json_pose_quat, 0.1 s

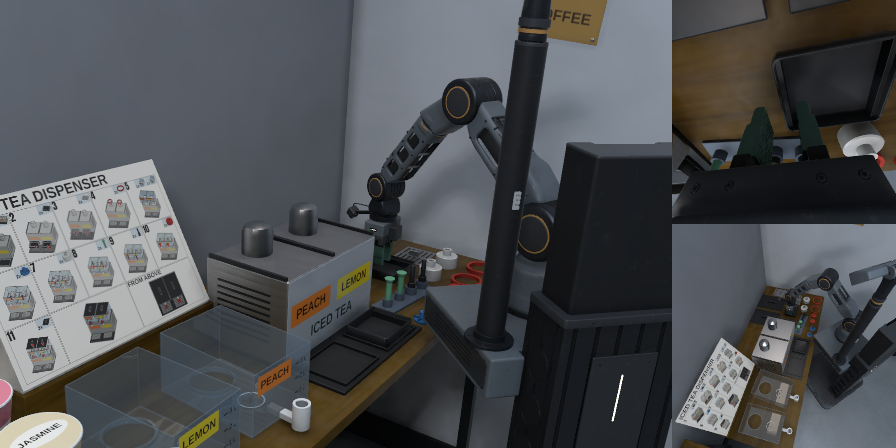R 481 196 63, 0 0 -100, 69 -73 0, 28. Base. Camera -1113 770 733, 91 -26 -33, -25 -97 6
{"arm": {"position": [0.481, 0.196, 0.063], "rotation": [0.000, -0.929, -0.369, -0.003], "gripper": 0.028}, "base": [0.000, 0.000, 0.000]}

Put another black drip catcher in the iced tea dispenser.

{"arm": {"position": [0.482, 0.195, 0.055], "rotation": [0.001, -0.930, -0.369, -0.003]}}
